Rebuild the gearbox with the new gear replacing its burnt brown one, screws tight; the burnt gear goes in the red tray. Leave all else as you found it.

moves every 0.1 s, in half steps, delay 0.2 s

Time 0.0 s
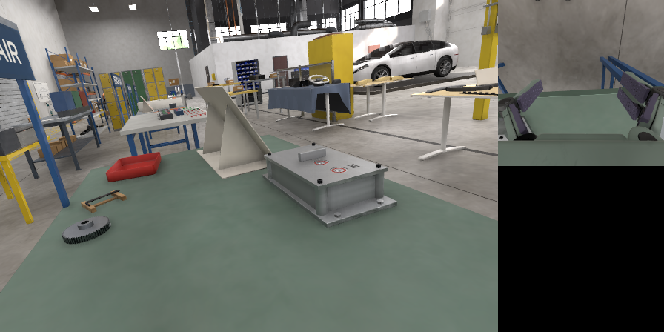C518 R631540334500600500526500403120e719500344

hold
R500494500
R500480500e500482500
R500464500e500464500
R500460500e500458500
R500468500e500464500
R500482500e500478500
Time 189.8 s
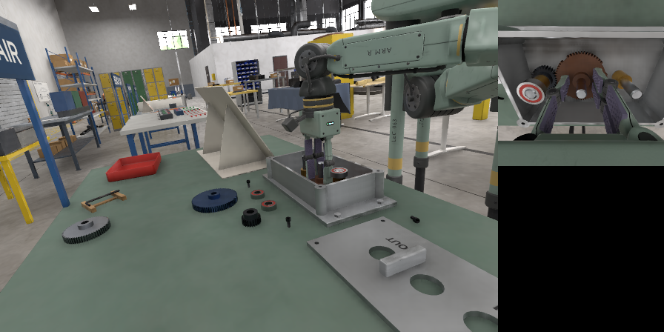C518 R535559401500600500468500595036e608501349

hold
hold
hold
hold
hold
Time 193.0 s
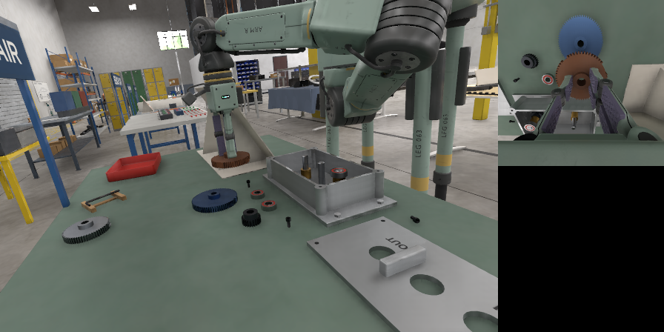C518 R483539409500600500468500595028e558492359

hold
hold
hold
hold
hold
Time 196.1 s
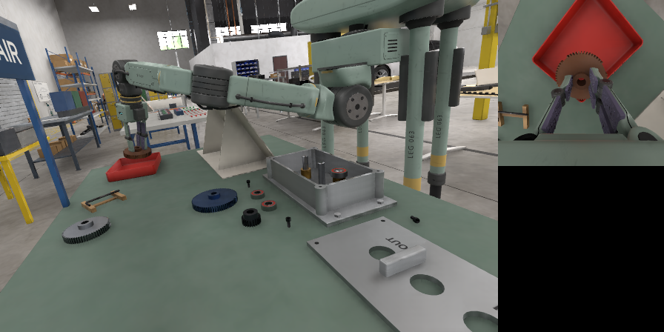C518 R396545486481597513559500581028e478503423

R498502499
R500498500
hold
hold
hold
hold
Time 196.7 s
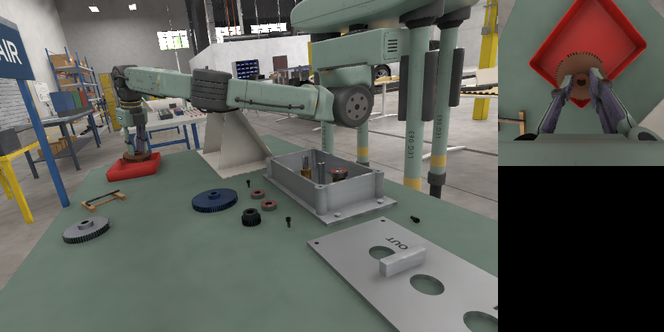C518 R395548487481597514559500581028e477505424

R503494499
hold
hold
R502494501
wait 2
R496514501
R491536501498500499500
R493544502497500497500
R497534501
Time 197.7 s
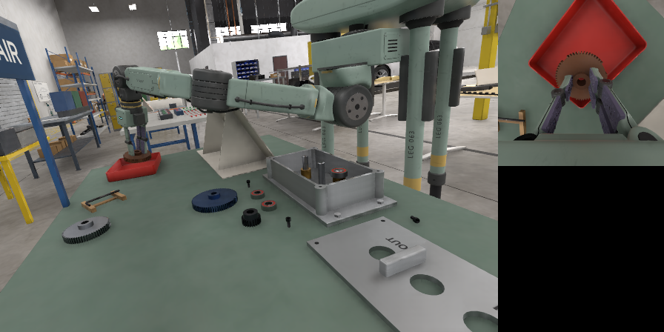C518 R395549487481597514559500581028e477506424

R500520500
R501508498500500500500
R500502500
R499504502500500500517
hold
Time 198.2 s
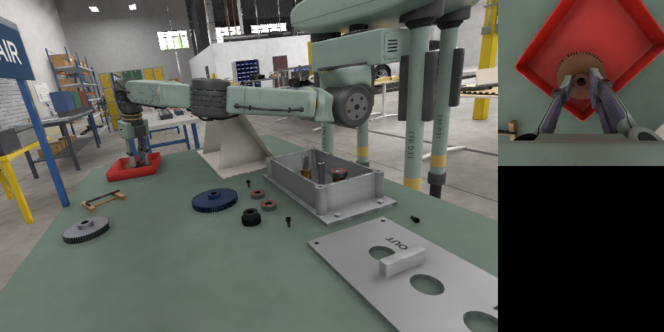C518 R393559487483598512559500581028e475510425

hold
hold
hold
hold
R500502500
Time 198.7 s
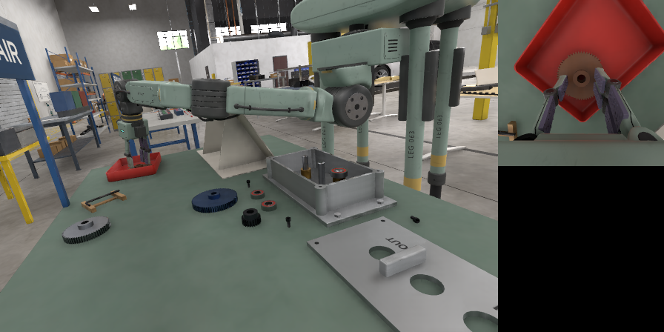C518 R393559488483598512559500581045e475510426

hold
hold
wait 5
R506472496
R510446489
R515448463
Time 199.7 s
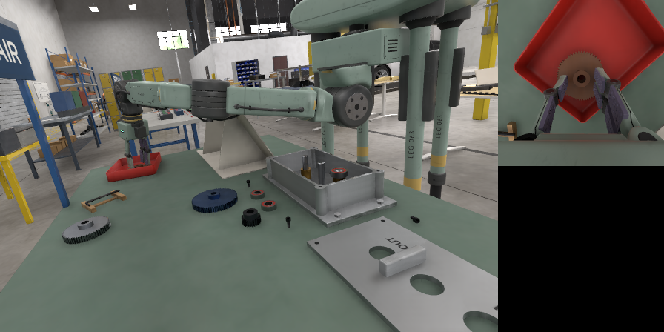C518 R393559487483598512559500581045e475510426

R518466434
R518484403499498497500
R521494382499492497500
R523500375500480494500
R523502375501468492500
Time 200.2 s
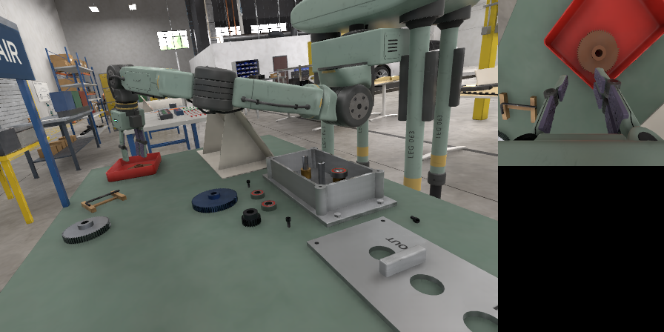C518 R397549474483598512559501581045e480505414

R520502374499458489500
R516502372498450487500
R509502374496444486500
R506502371496440486500
R501502372496442486500
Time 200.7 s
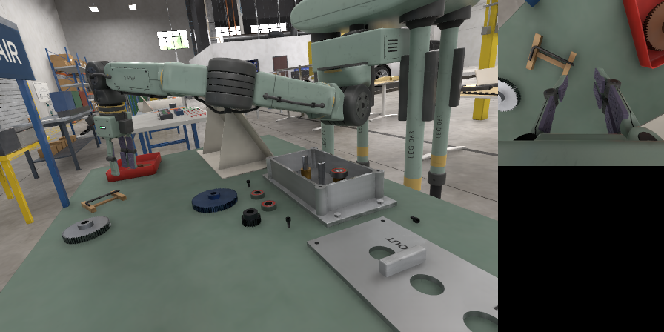C518 R403549435488599506524497597045e490503394

R496502374498448487500
R493504377498456489500
R491506383496466492500
R494506401497480495500
R495506422499490497500
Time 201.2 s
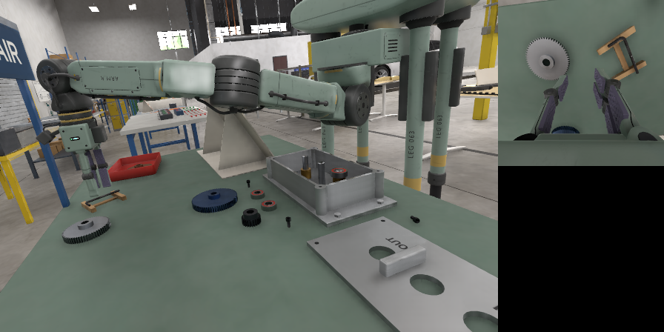C518 R403550403498600501478498598045e493503391

R495516454
R496524480497500501500
R497518495
R499508497
hold
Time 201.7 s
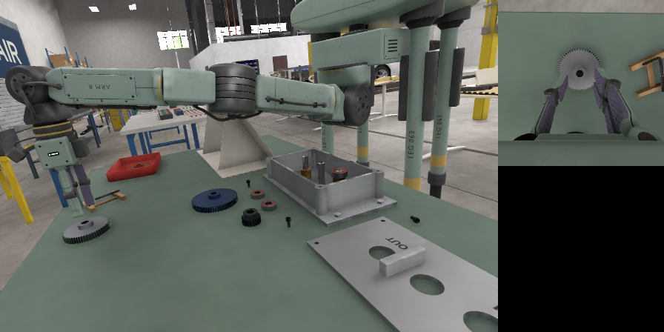C518 R402554385500600500468500595045e491506392

hold
hold
R500518500
R500534500
R501536498
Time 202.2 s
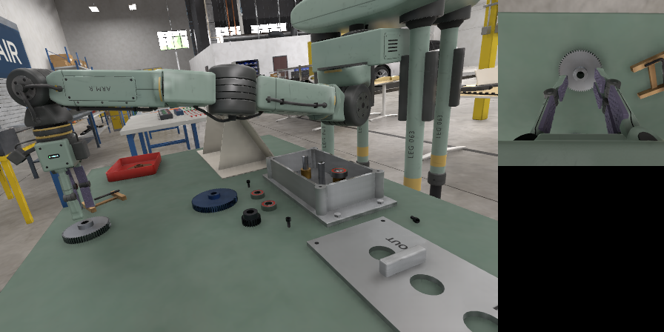C518 R402555385500600500468500595045e491507392

R501528498
R501514498
hold
hold
R500500500500500500460
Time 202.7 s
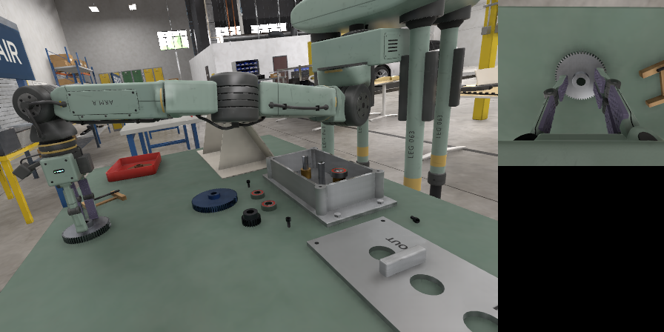C518 R402562385500600500468500595045e492510389

R500500500500500500460
R500500500500500500460
R500500500500500500461
hold
hold
hold
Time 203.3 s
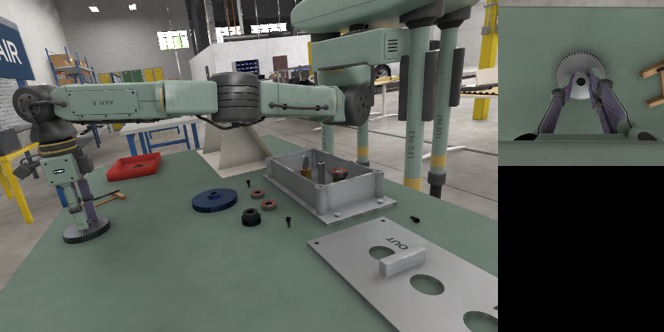C518 R402562385500600500468500595028e492510389

hold
hold
hold
R500478500
R500458500
R500444500
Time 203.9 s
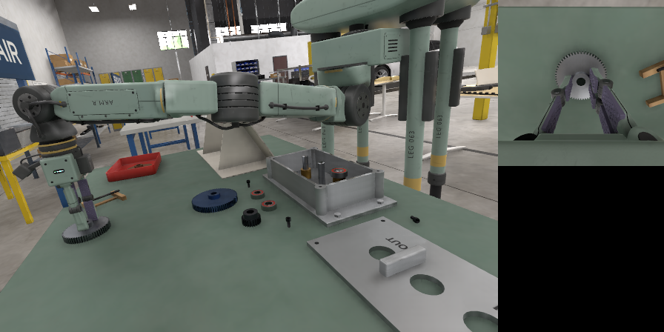C518 R402562385500600500468500595028e492510389

R500444500
R499464502
hold
hold
hold
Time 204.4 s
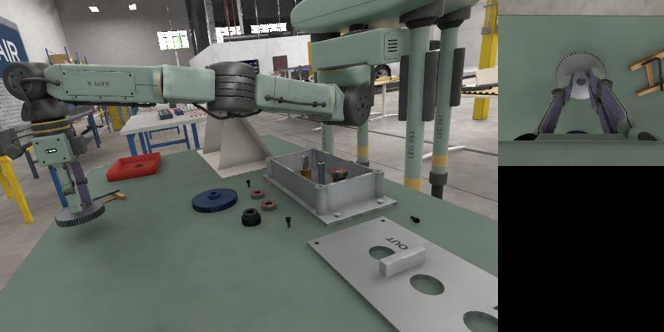C518 R402552385500600500468500595027e490505393

B499501500
B496504500
B491510500
B485518500
B479525500
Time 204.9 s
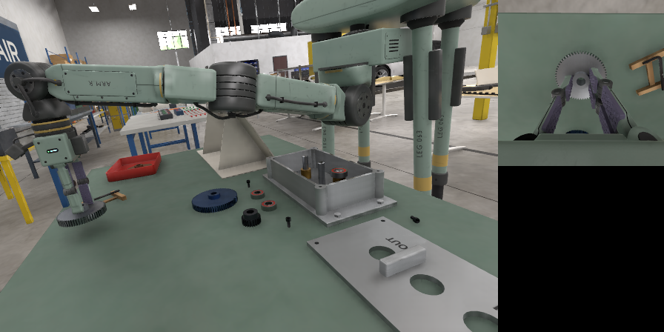C518 R402552385500600500468500595027e491505393

B473531500
B470534499
B468537499
B467538500
B467539500
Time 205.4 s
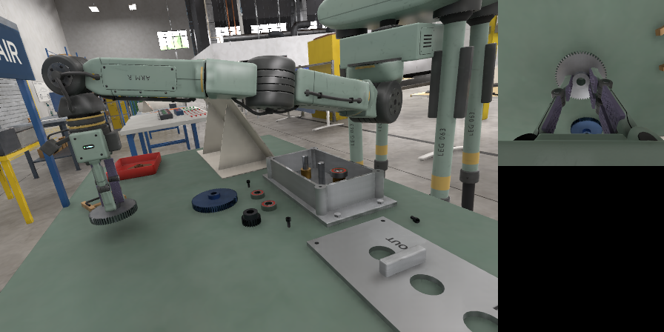C518 R423551382500600500468500595027e510506390

B468537500
B471534499
B475528500
B480523500
B485517500
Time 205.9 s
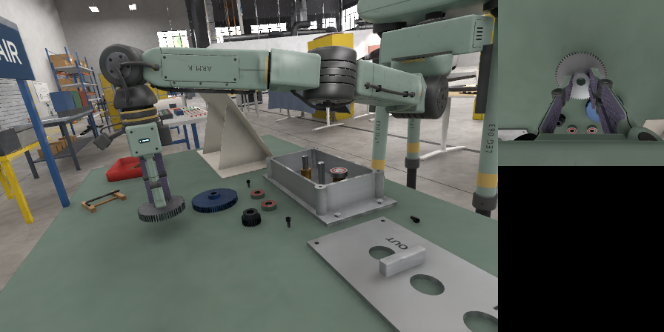C518 R448551378500600500468500595027e537506386

B492509500
hold
hold
hold
hold
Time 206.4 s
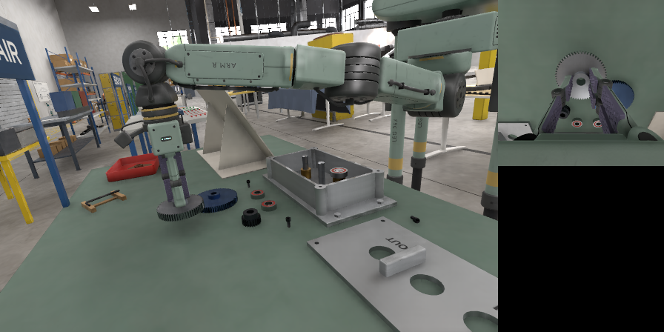C518 R458552377500600500468500595027e547505385

hold
hold
R508472503
R517450506
R536444512
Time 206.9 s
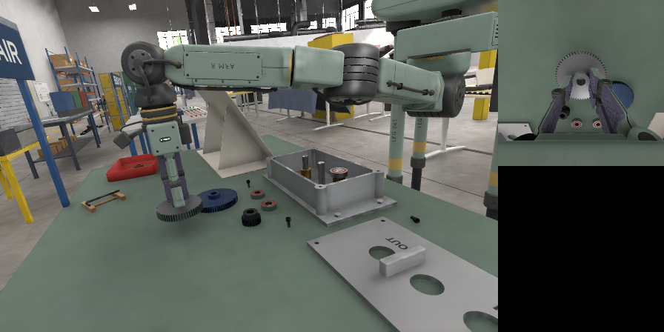C518 R458551377500600500468500595027e546505385

R557452517
R581464523
R595474530
R607484534
R612492536
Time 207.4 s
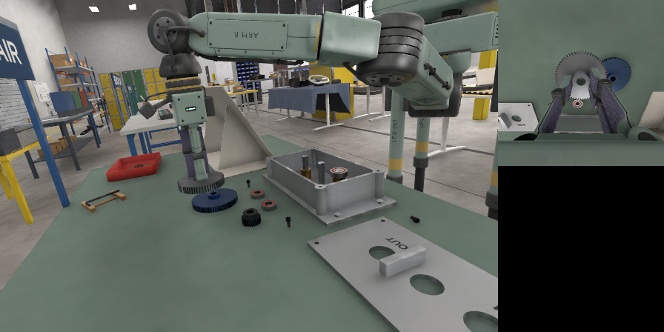C518 R470541381499600499468501595027e559498374

R614496536
R612496536
R612494536
R612494536
R611496535
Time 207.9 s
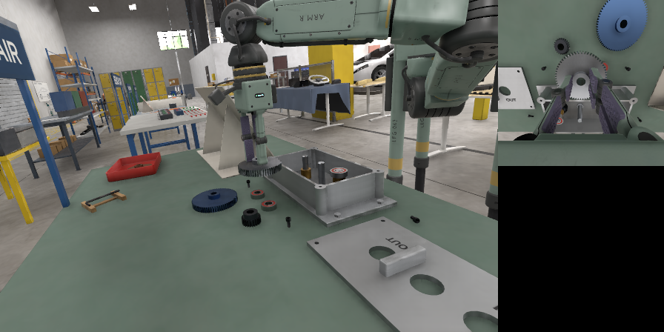C518 R503539391499600499468500595027e584492359

R603496533
R588496527
R570496524
R544502515
R521506507
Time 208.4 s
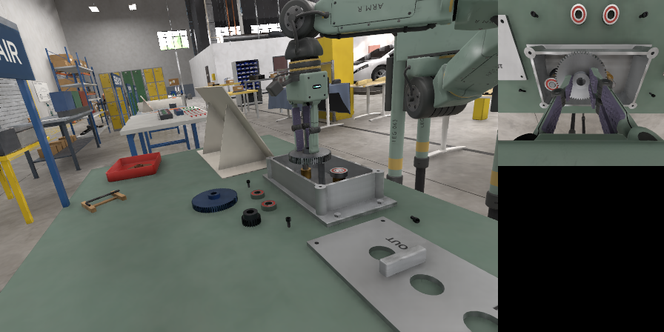C518 R530539400500600499468500595027e606489354

R509506505
R505502504
hold
hold
hold
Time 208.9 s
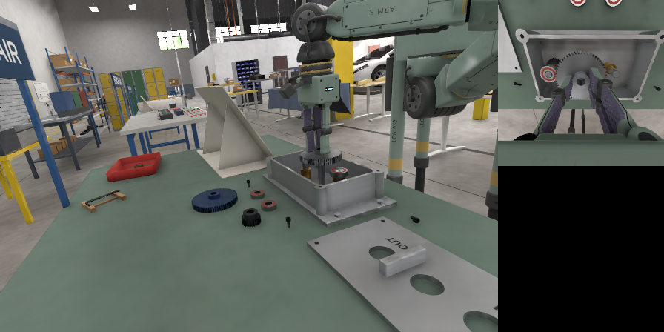C518 R535541402500600500468500595027e611490353

hold
R500500500
R500504500
R502506501
R502504501
R500506500e497512495
R500506500e497512495
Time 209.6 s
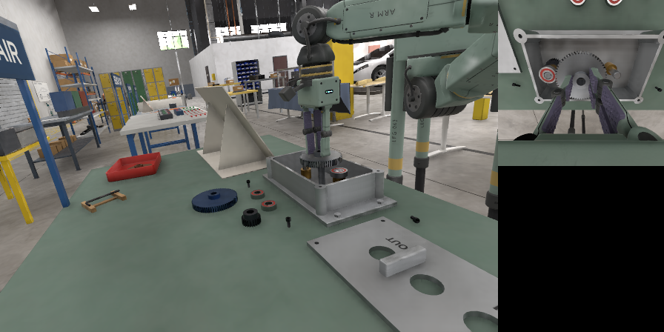C518 R535543401500600500468500595027e611491353

R500502500e501504498
Re502496501
hold
hold
R500514500
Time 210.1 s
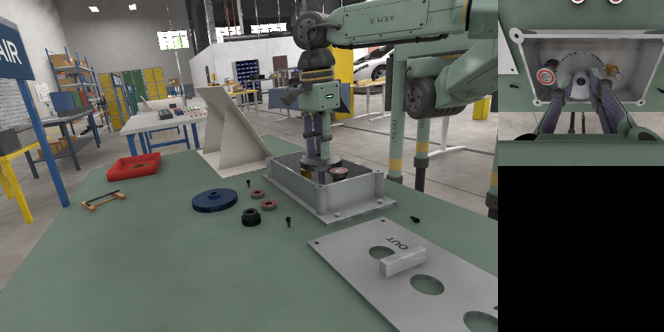C518 R535545401500600500468500595027e610492352

R500530500
R500540500
R502542501
R500534500
R500524500
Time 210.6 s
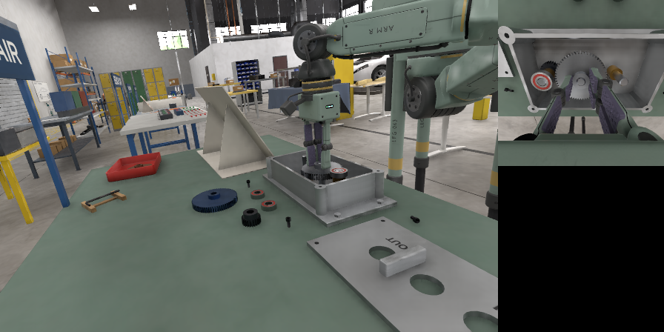C518 R535551401500600500468500595027e610495351

R500512500
R502508501500500500517
hold
hold
hold
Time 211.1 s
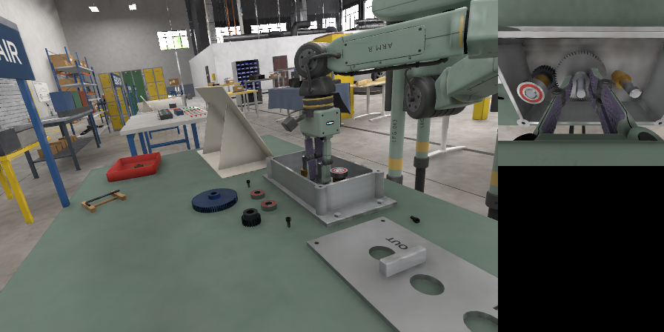C518 R535558401500600500468500595028e609497350

hold
R500500500
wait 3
R500470500
R498442499
R496432499
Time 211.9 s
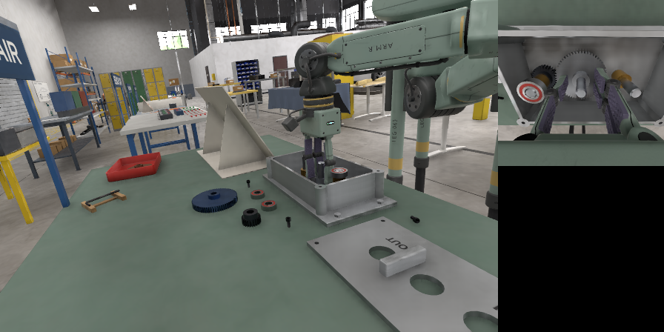C518 R535558401500600500468500595045e609497350

R490440492
R463458477
R435478461
R413494445
R399500436
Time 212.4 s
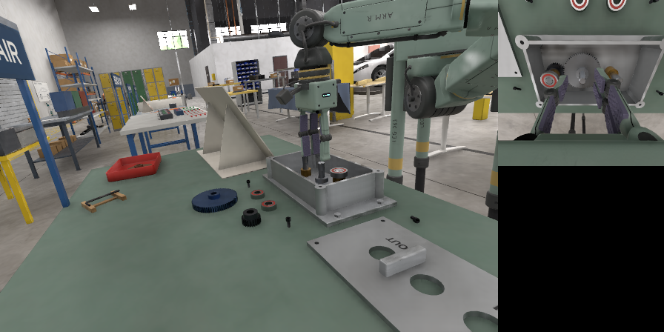C518 R531543399500600500468500595045e608491352

R395500435
R401502437
R411508445
R427518454
R448534468
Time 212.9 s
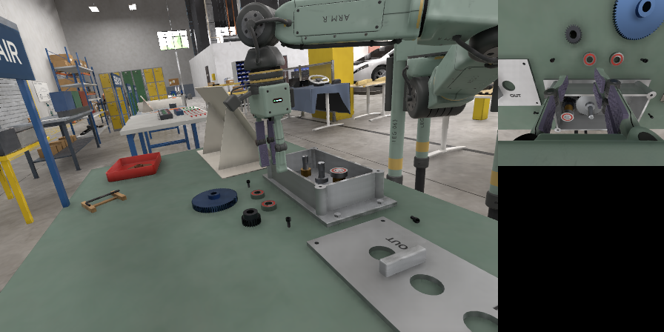C518 R505542383501600501468500595045e590494356

R467550478
R483548488
R494534498
R500520500e504516493
R500510500
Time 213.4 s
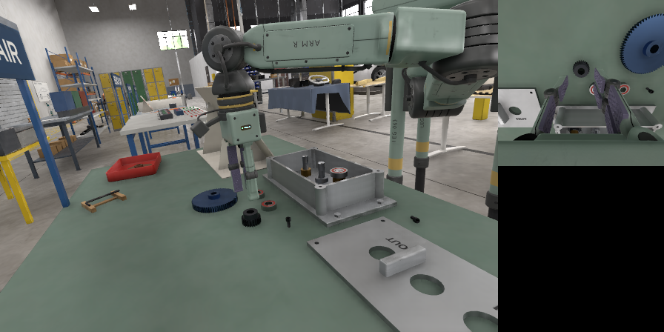C518 R493552375501600500468500595045e581500358

hold
hold
R500500500
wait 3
R500518500
R500536500
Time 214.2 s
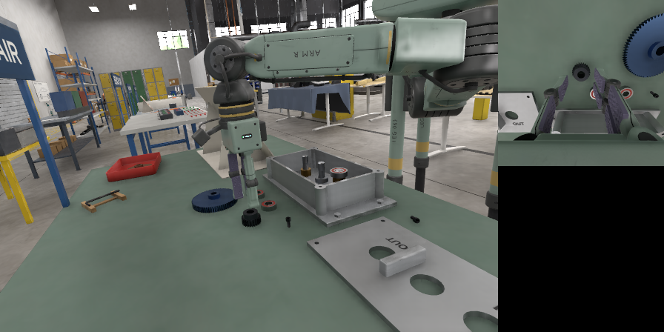C518 R493554375500600500468500595045e581502357

R500538500
R500526500
R500514500
hold
hold
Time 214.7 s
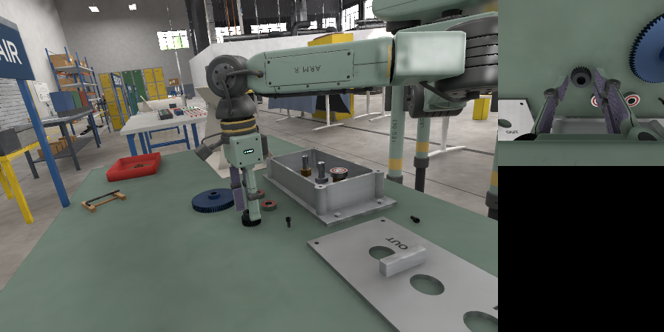C518 R493561375500600500468500595045e581505356

R500498500500500500460
R500498500500500500460
R500500500500500500460
R500500500500500500460
hold
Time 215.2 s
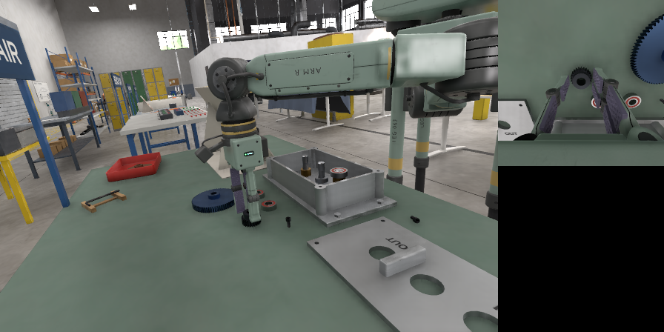C518 R493562375500600500468500595037e581505356

R500500500
hold
hold
hold
hold
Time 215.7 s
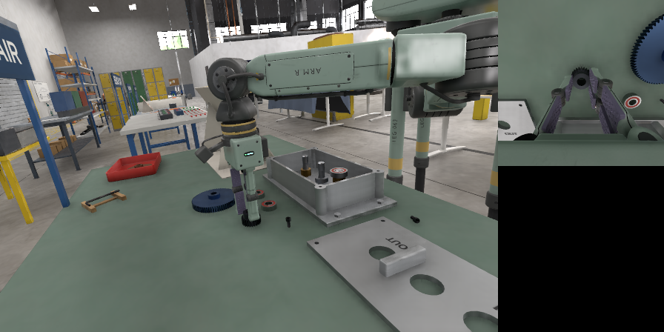C518 R493562375500600500468500595028e581505356

hold
hold
R498500499
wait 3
R502474501
R505446504
R514432509
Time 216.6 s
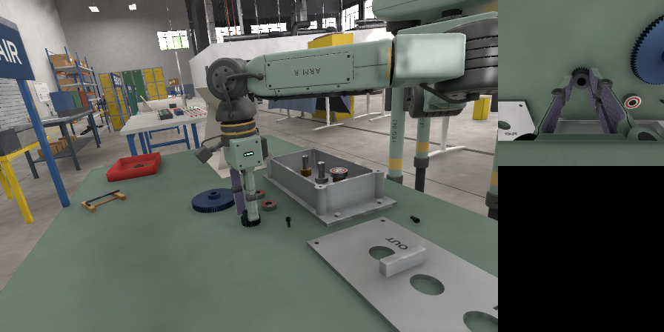C518 R492562375500600500468500595027e581505356

R523434514
R532442519
R540452524
R549462531
R556472534
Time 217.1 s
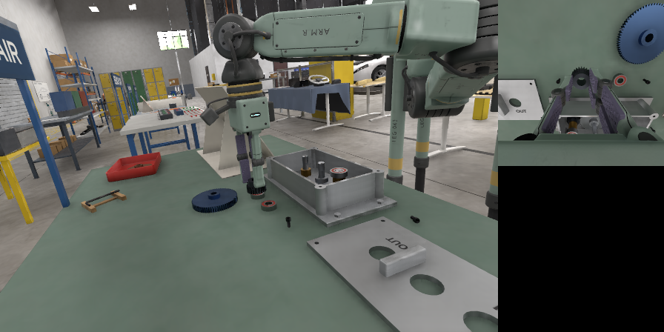C518 R498545378500600500468500595027e584497357

R568482542
R575490546
R585496554
R593498557
R584500551e554498491
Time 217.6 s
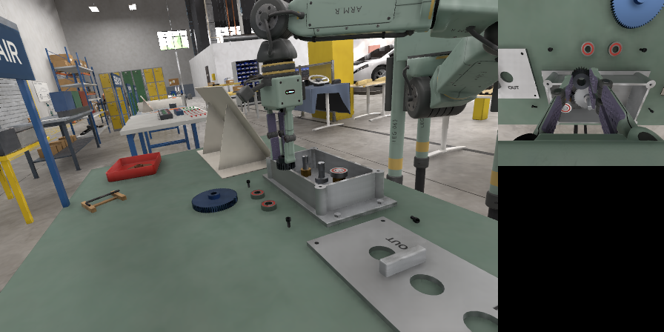C518 R516539389499600499468500595027e597492355

R568502542
R544506527
R523510514
R508510507
R503506503
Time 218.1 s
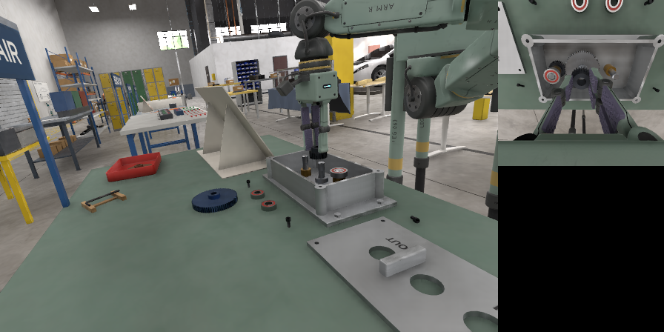C518 R534540401500600499468500595027e610490353

hold
hold
hold
R502504501
R502510501
R502512501
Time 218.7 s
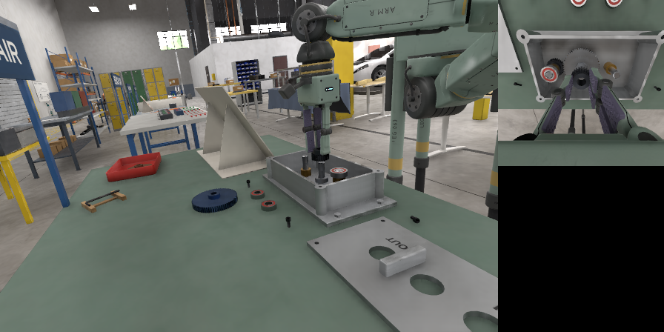C518 R535542401500600500468500595027e610491353

R500510500
R500510500
R500508500
R500506500
hold
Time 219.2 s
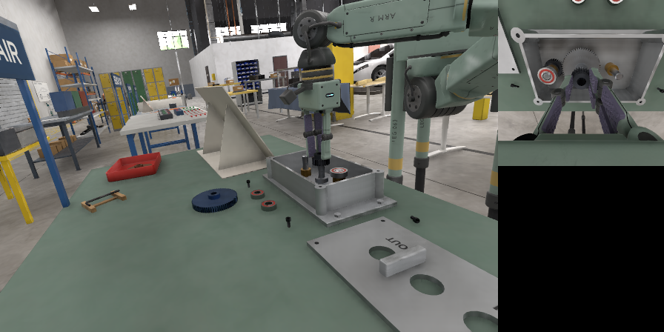C518 R535545401500600500468500595027e611492352

hold
hold
R500514500
R500530500
R500532500
R500524500
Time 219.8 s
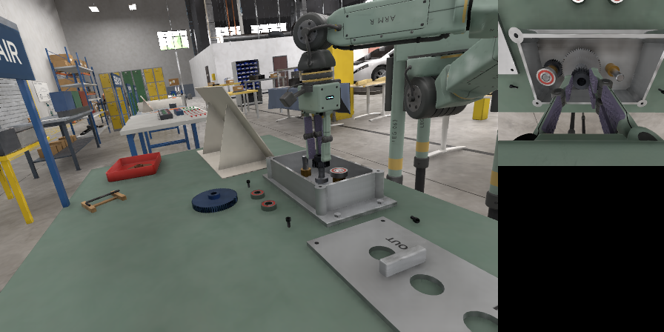C518 R535546401500600500468500595027e610492352

R500514500
R500508500500500500517
R500504500
hold
hold
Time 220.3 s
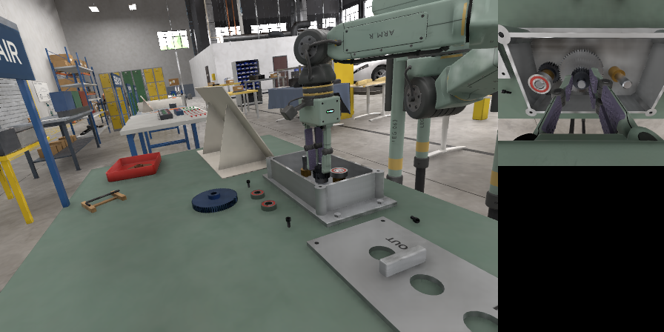C518 R535553401500600500468500595029e610495351

hold
hold
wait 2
R500474500
R496452501
R468460502
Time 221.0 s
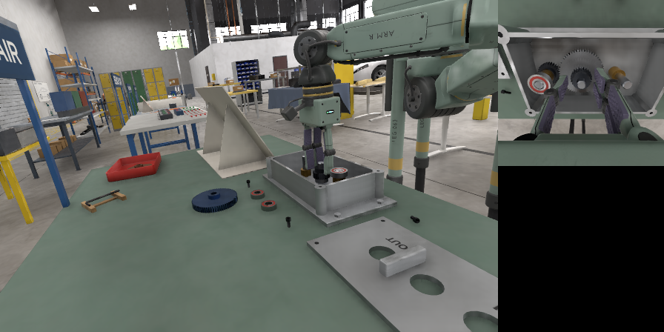C518 R535553401500600500468500595045e610495351

R435482504
R401496505
R380500506
R372500505499498502500
R367500506
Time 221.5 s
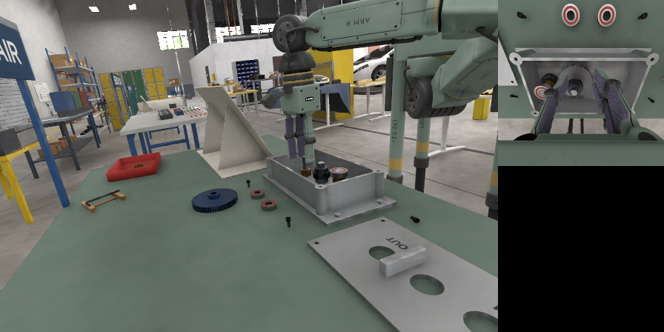C518 R522545402501600500468500595045e598491355

R367502506
R373502506
R384500505
R403504505
R434522503
